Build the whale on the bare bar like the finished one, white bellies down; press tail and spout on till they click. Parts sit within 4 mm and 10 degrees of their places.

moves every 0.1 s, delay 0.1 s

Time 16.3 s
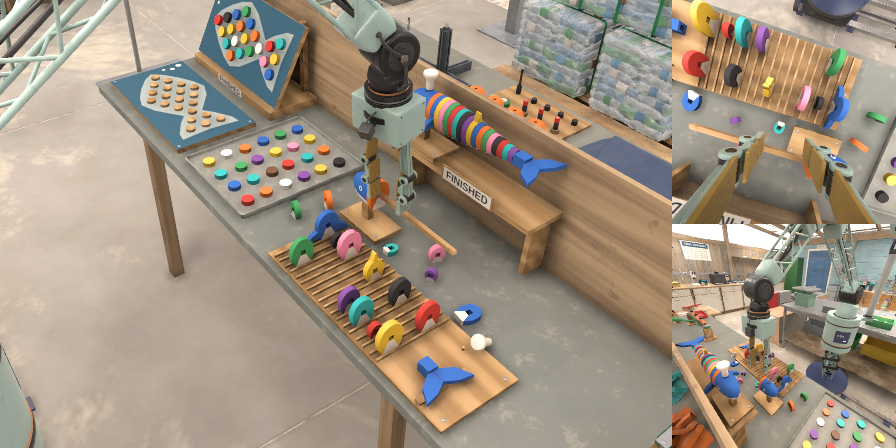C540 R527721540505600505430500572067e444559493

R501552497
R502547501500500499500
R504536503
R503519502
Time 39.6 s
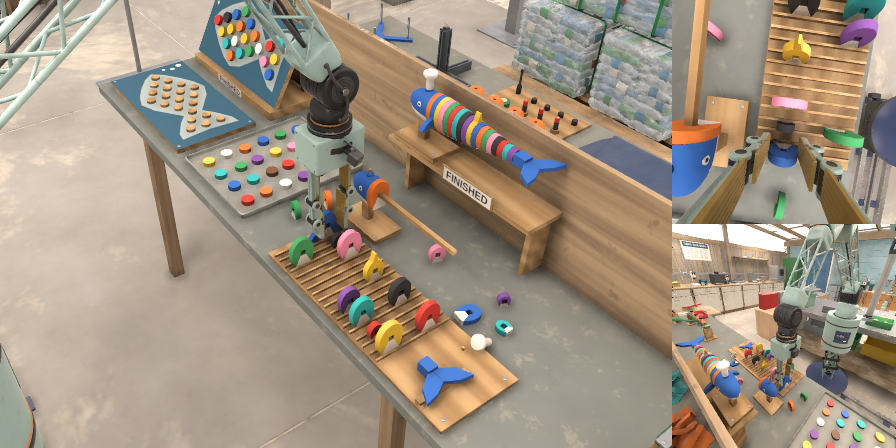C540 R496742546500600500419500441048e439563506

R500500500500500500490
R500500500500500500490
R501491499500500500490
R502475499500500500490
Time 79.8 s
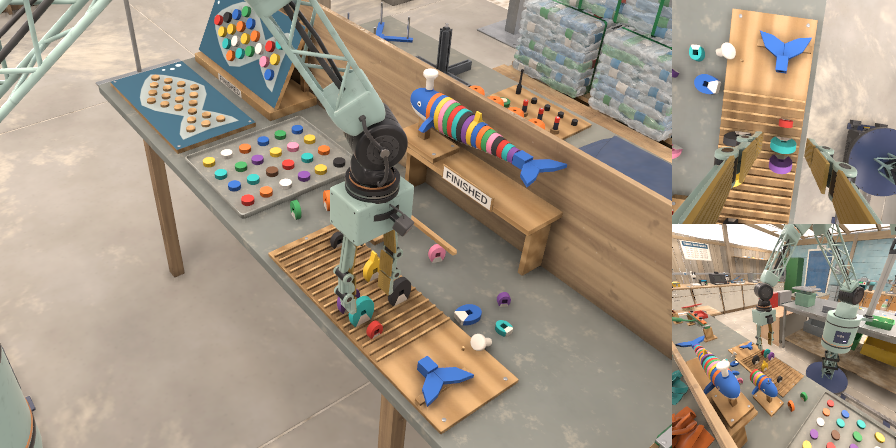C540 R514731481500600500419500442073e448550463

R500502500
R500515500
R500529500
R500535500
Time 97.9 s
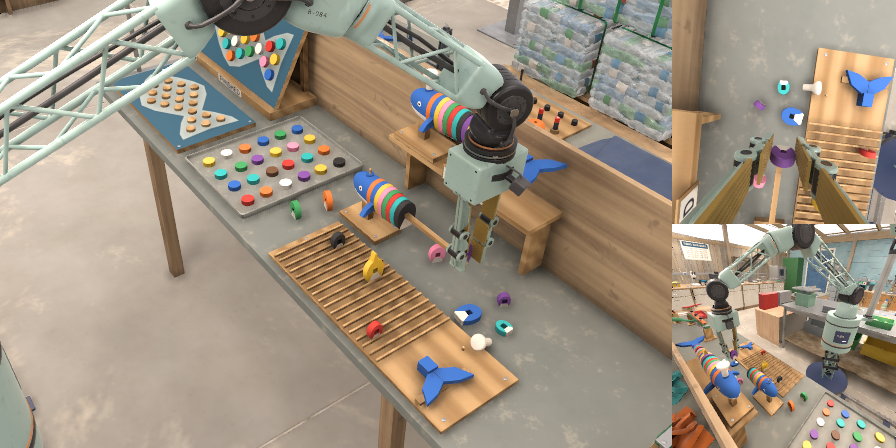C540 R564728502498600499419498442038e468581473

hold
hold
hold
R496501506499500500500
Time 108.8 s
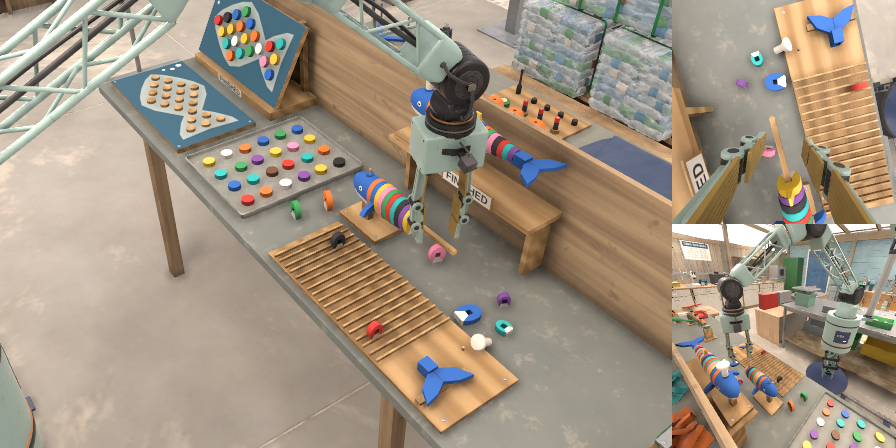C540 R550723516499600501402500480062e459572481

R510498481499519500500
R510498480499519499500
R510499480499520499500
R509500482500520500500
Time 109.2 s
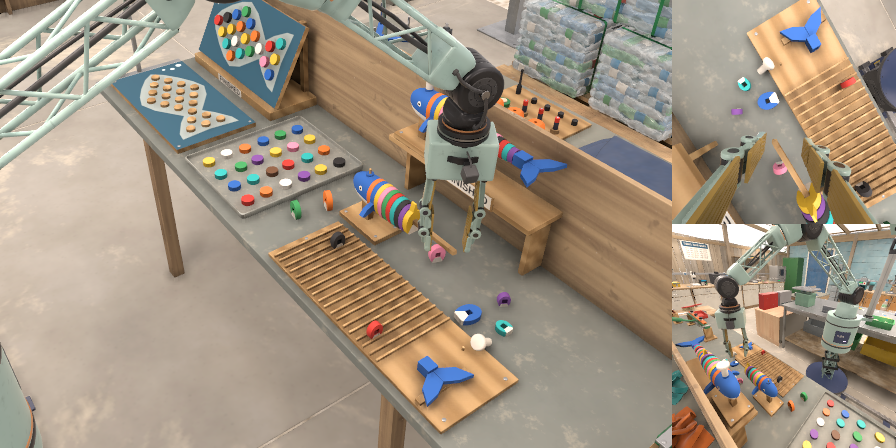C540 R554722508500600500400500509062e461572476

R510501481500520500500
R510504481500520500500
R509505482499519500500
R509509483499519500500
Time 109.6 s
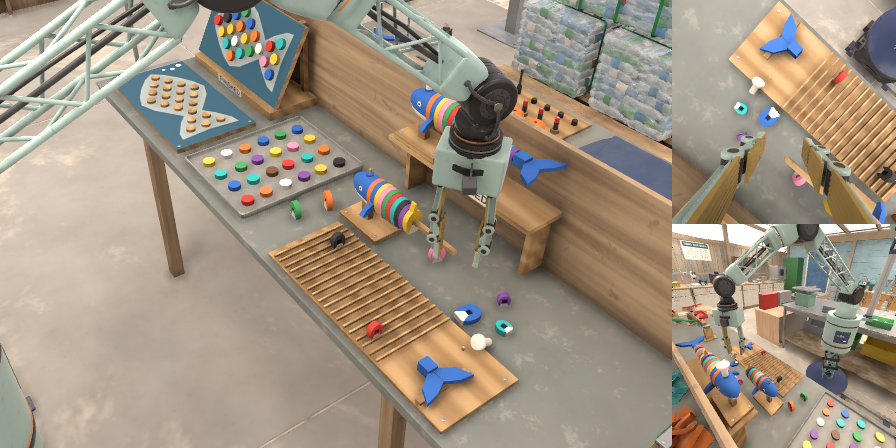C540 R558723501499600501407499537062e464574472

R508512484499520499500
R507515485500520499500
R506518488500520499500
R506521490499519500500
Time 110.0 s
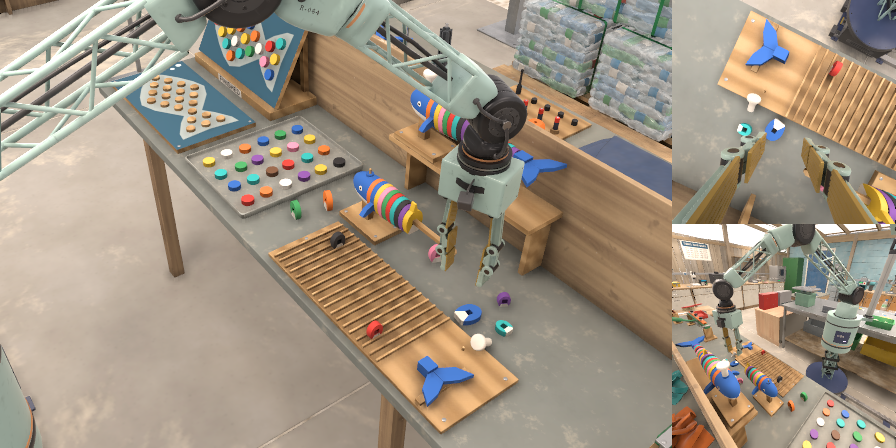C540 R561728494499600500421499562062e467577468

R505523491499519500500
R504526493500520499500
R503528494500520499500
R501526497500517499500
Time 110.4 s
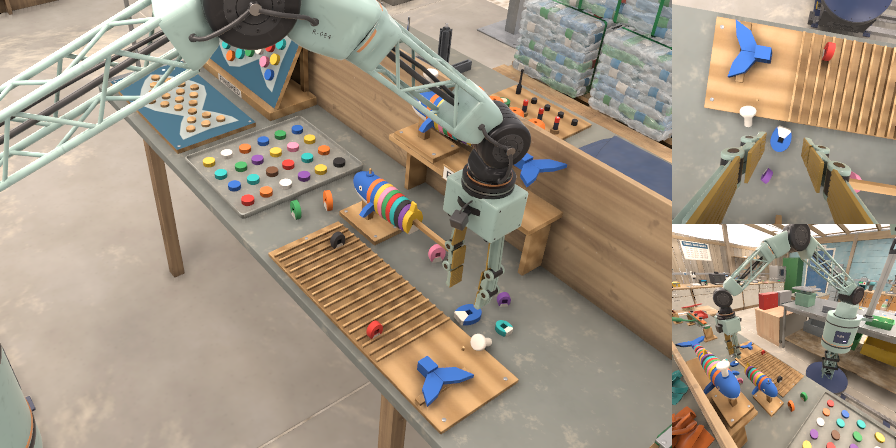C540 R563738491499600500442499582062e471583467

R501523499499512499500
R500513500500507499500
hold
R500499500500500500500
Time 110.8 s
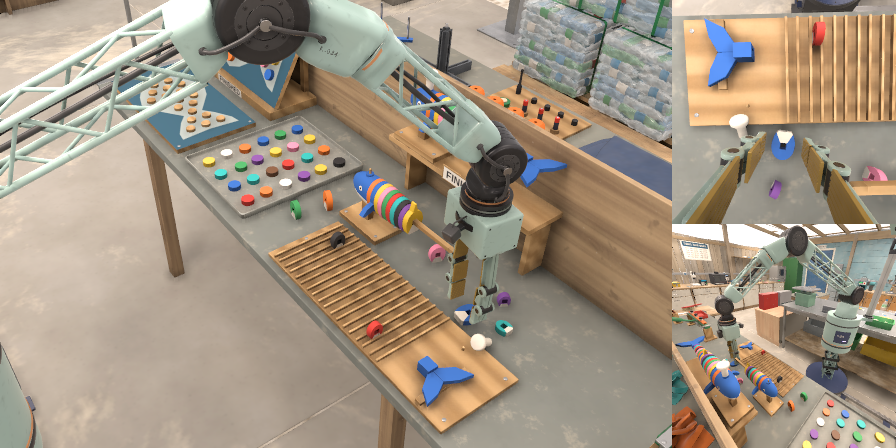C540 R564746490499600500456500590062e474589467

R500500500
hold
hold
hold
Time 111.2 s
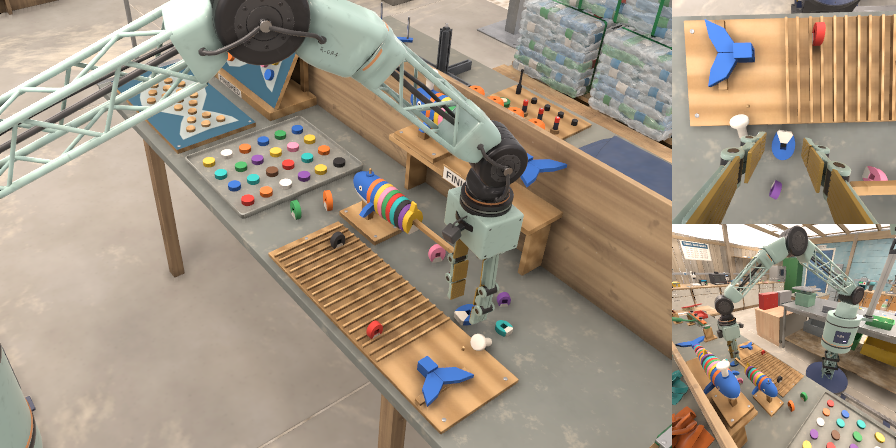C540 R564746490499600500456500590062e474589467

R501497501502500496500
R503493502504500491500
R505492502506500487500
R506495503507500486500
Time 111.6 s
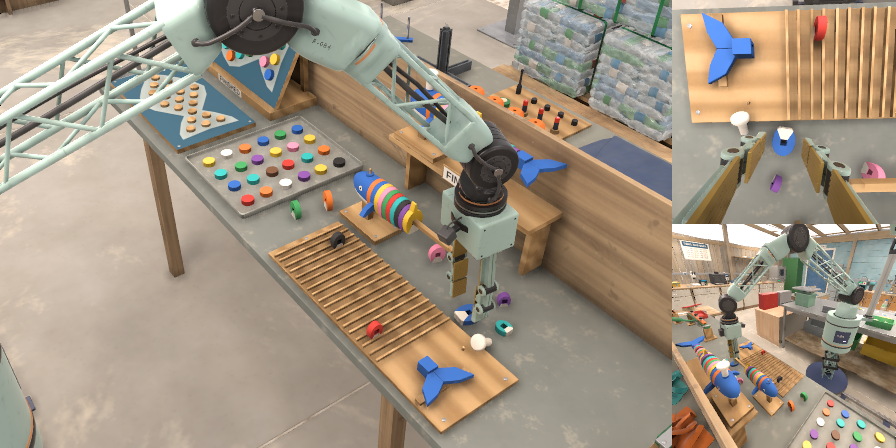C540 R565744491507600503456500590062e472585466

R504501502507501488500
R502503500505501491500
R501504499503500495500
hold
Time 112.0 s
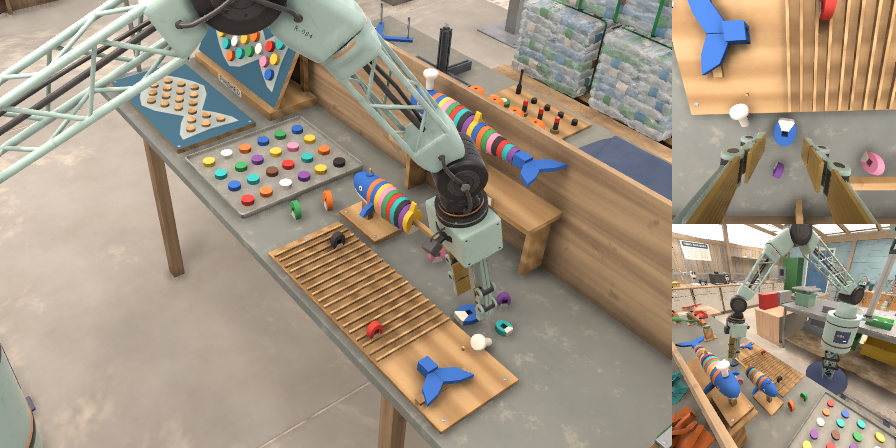C540 R566744491522597511456500590062e468577464

hold
R500500500500500500500
R500500500
hold
R500502500
R500514500
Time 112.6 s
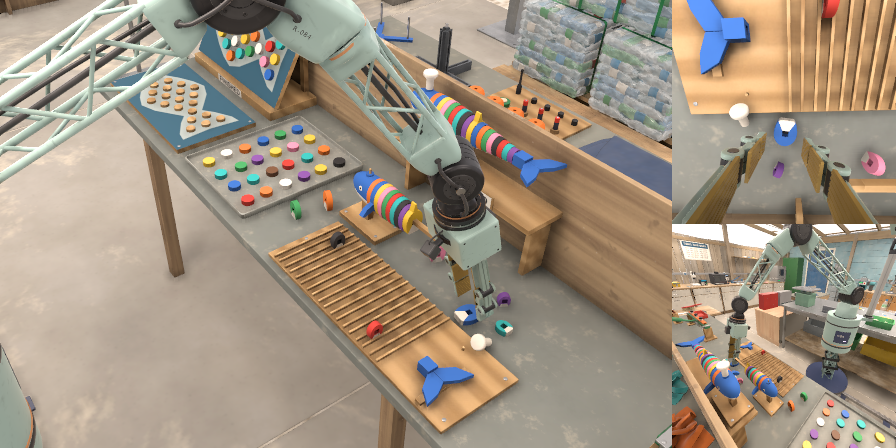C540 R566745491523597511456500590063e468577463

R500525500
R500521501
hold
R500499500
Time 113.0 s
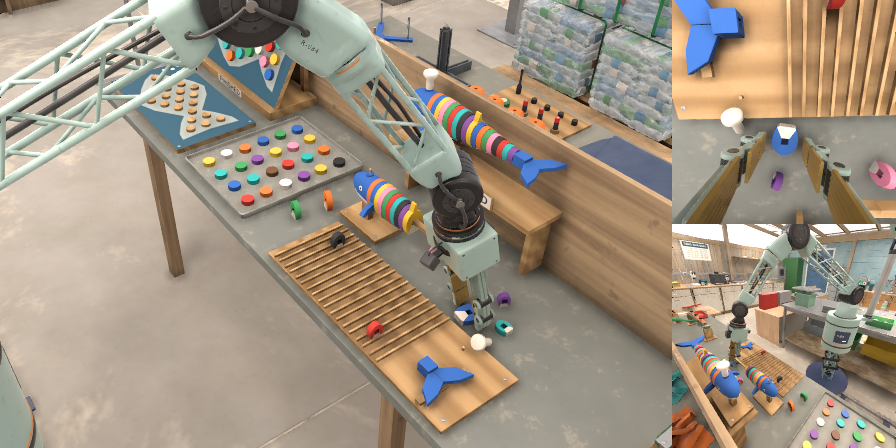C540 R566752491523597511456500590063e471582464

hold
hold
hold
R500500500500499500460
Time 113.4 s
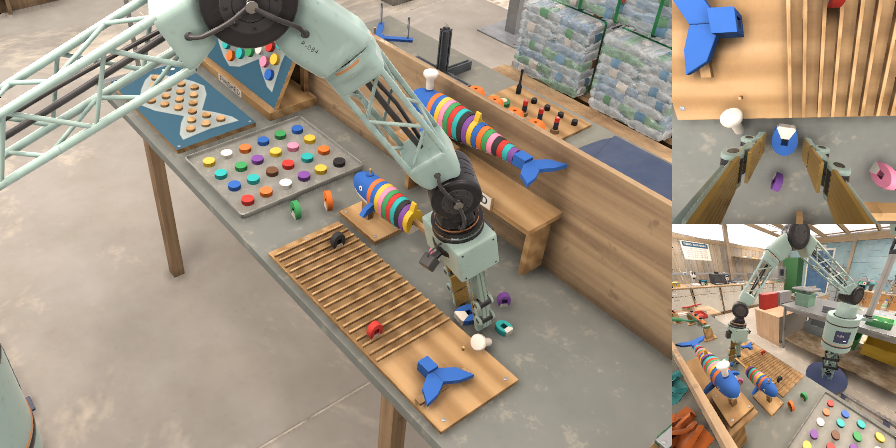C540 R566752491523597511456500590062e471581464

R500500500500499500460
R500499500500500500460
R500500500500500500460
R500500500500500500460
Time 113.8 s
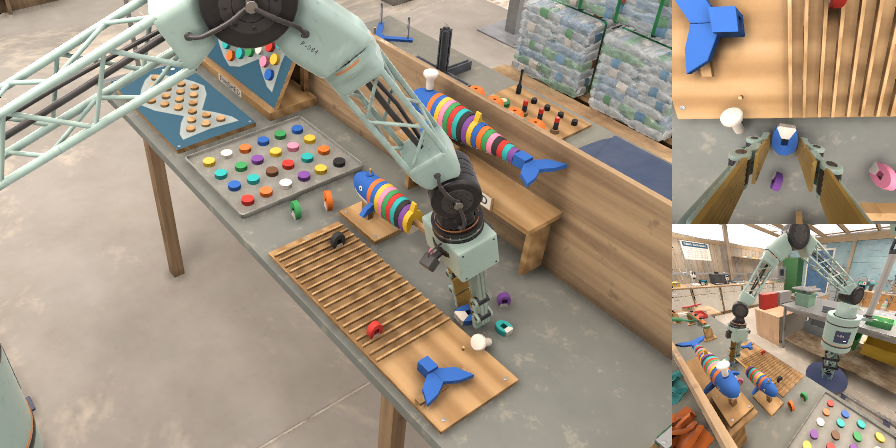C540 R566752491523597512455500590042e471581464

R500500500500500500490
R500500500500500500490
R500500500500500500490
R499495499500498500490
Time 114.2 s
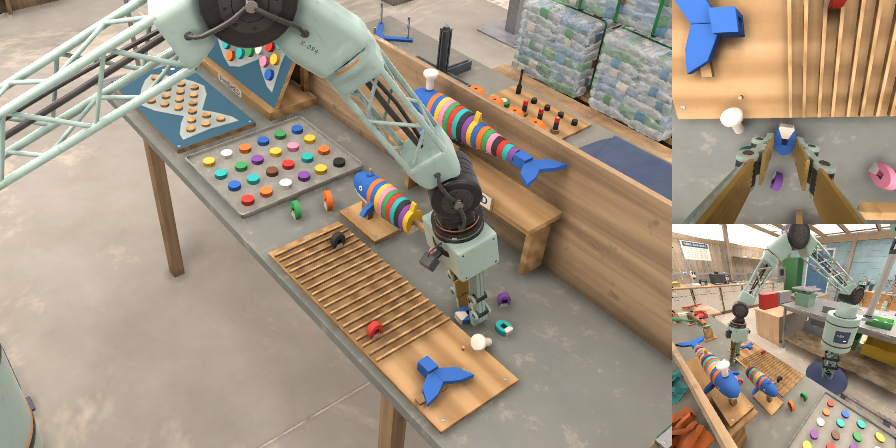C540 R566751491523597511455500590034e471581464

R497486497499495500490
R495481494498491501500
R493485491498485502500
R493491490498481503500
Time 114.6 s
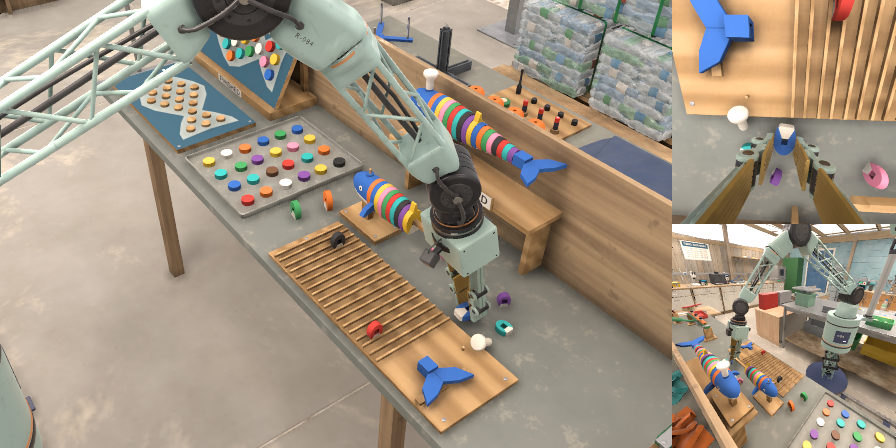C540 R565747490523597512449501586034e469578463

R493494491498480503500
R494495493498481503500
R494495492498481503500
R494495492498480502500
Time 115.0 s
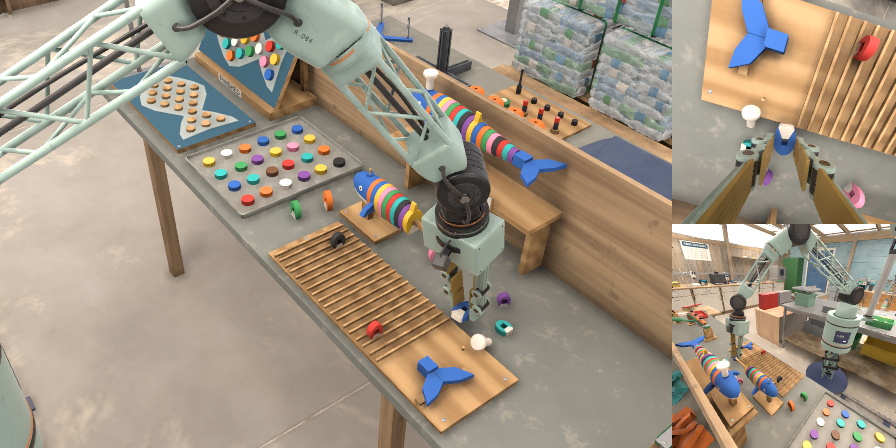C540 R562744487516598514428502569034e469576459

R494496492499480502500
R494496493499480502500
R494496493499480502500
R494496493500480502500
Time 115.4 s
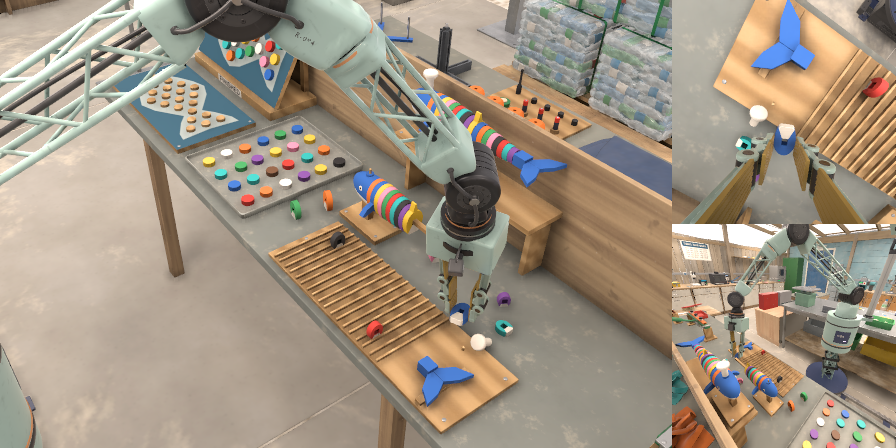C540 R560742483509598515411501546034e469576455

R494497492500480502500
R494496492500480501500
R494496493501480501500
R494497493501480501500
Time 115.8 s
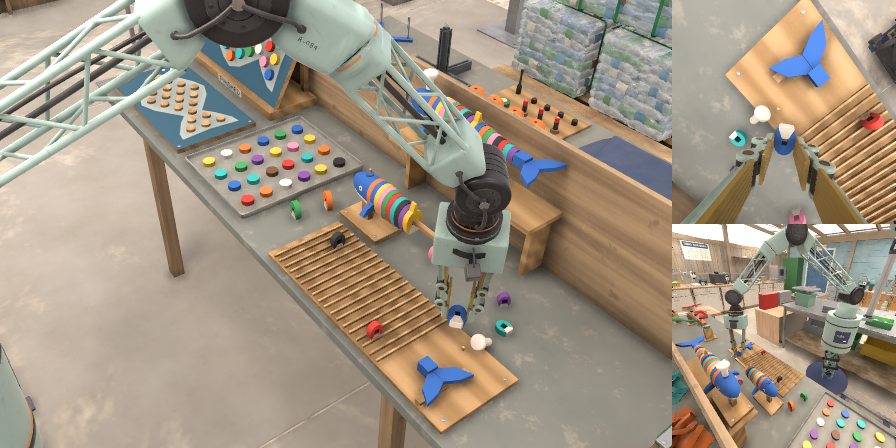C540 R557740480503599517402500518034e470576453

R494499492501480502500
R493500492502481502500
R493500491502481501500
R494501491502480501500
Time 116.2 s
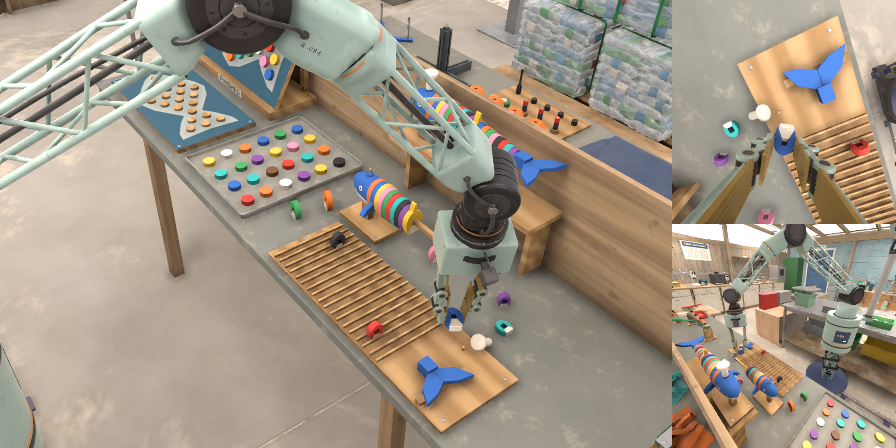C540 R554739477496598518401498489034e471577450

R494504492502480501500
R494508494503480501500
R495511495504481501500
R497512496503483501500
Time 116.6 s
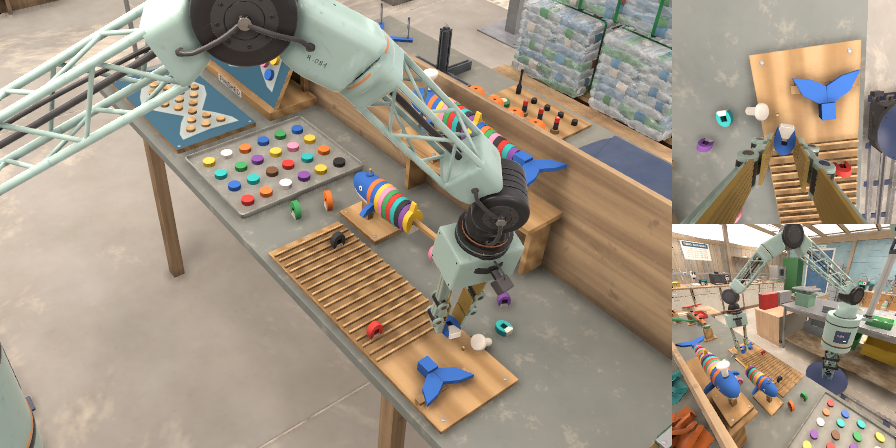C540 R552741474490598520408498461034e473580447

R499512498503485501500
R499509499502490500500
hold
hold
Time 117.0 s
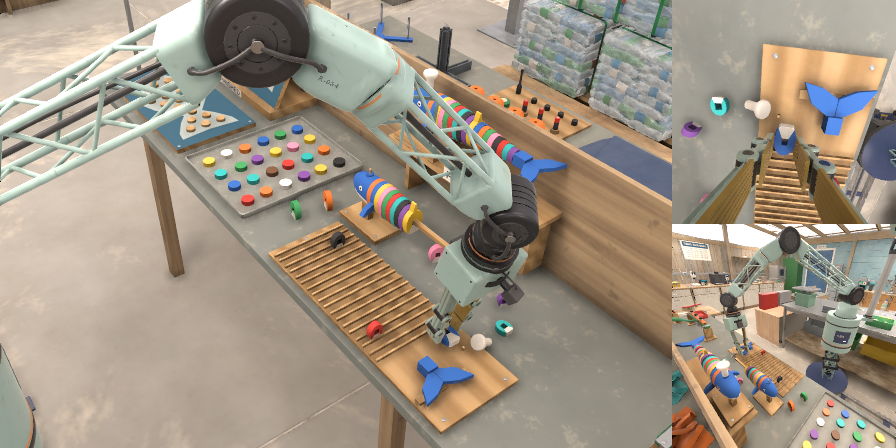C540 R551745473484596521418499442034e476586446

hold
R500500500500499500500
hold
R500500500
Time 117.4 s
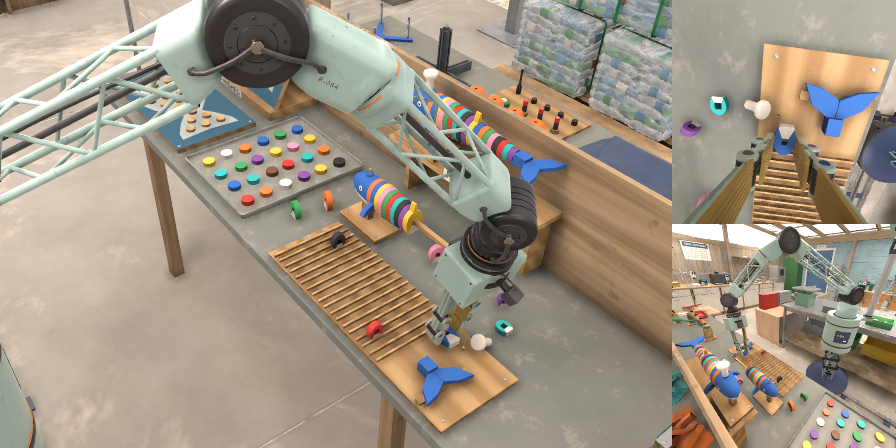C540 R551746473485597521419500442034e476586446

R500504500499500500500
R500510501498501499500
R499513501
R499507501499500499500
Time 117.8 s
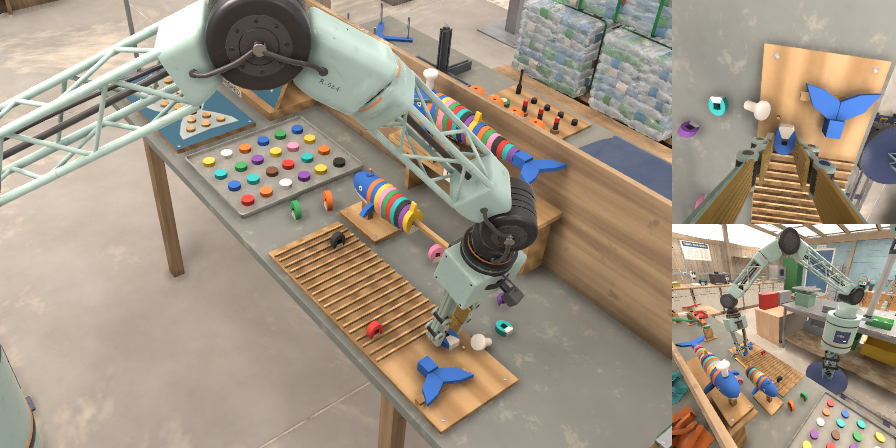C540 R551748473485597520419499442034e477587446

hold
hold
hold
R500500500500500500524
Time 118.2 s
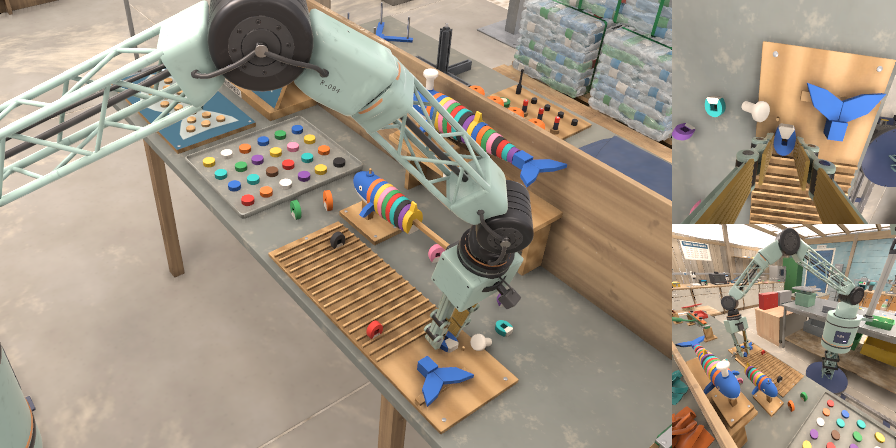C540 R551749473485597519419499442034e477587447

R500499500
hold
R500497500499500499500
R500492500497500497500
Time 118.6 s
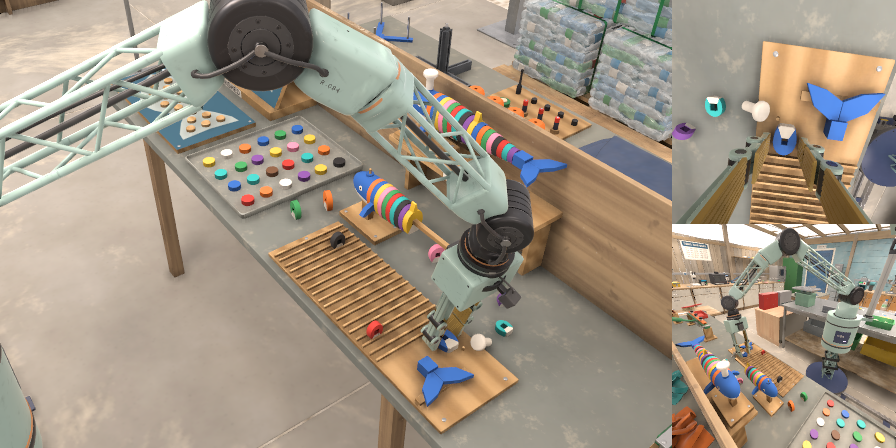C540 R551749473486597519419499442056e477587447

R500486501494500496500
R499488501489500493500
R500495501485500490500
R499498500483500488500
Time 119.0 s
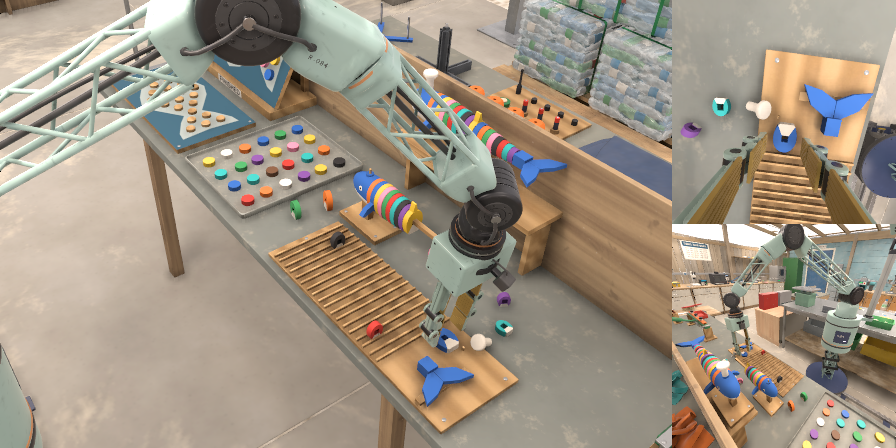C540 R551745473493599509419500442058e473581451

R500498500482500488500
R500497501482500488500
R500498501482500488500
R500498501483500488500
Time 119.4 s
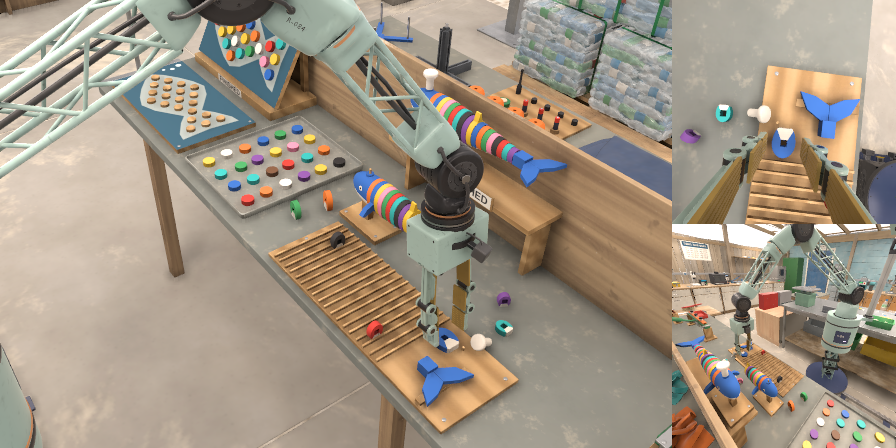C540 R551744473509599487418500442058e466574463

R500498501483499489500
R500498501483499489500
R499498501482500488500
R500498502481500487500
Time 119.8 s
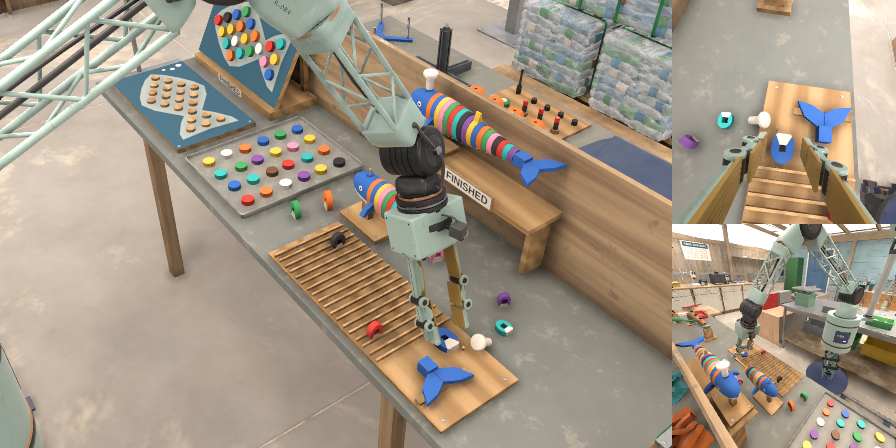C540 R551743473524591467419500442058e462573475

R500498502481500487500
R501498502483500488500
R500498501485500490500
R500498501489500493500
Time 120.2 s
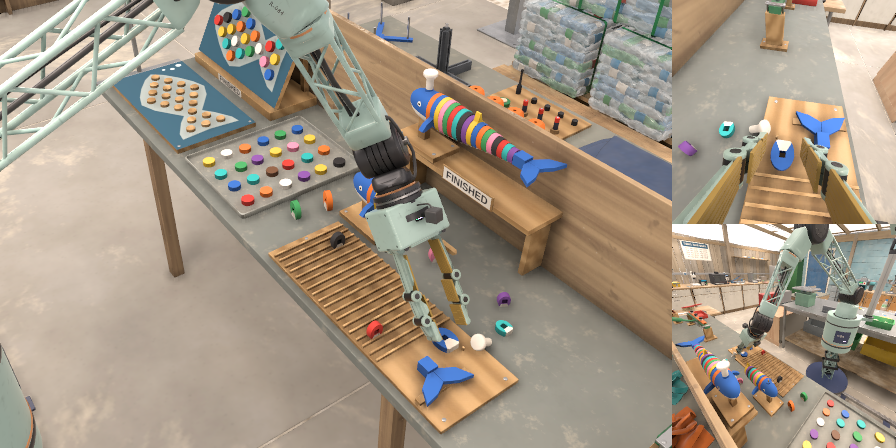C540 R550742473538577448419500442058e460578489

hold
hold
hold
R500502500500500500504
